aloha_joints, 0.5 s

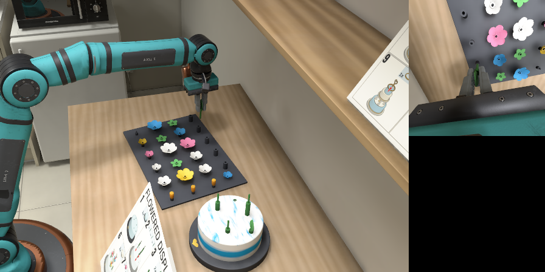R joints -24 17 81 0 82 -85, 766 313 137, 0 0 -100, -94 -33 0, 11. Camera 671 -948 982, 7 79 -61, 100 -8 1
[-0.417, 0.298, 1.409, 0.003, 1.430, -1.490, 0.10]

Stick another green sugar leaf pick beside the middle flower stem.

[-0.250, 0.259, 1.426, 0.001, 1.454, -1.625, 0.08]
